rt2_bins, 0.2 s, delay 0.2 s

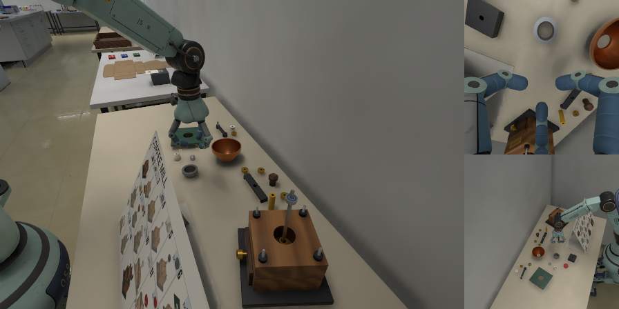R 435 141 920, 0 -1 -100, 99 -11 0, 41, tips 0 -29 133, 25 14 133, -25 14 133. Base. Camera 316 -457 1303, 30 76 -57, 93 -37 -1

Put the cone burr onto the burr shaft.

0 119 159 110 126 127 120 181 128 128 128 128 128 128 128 128 128 128 128 128
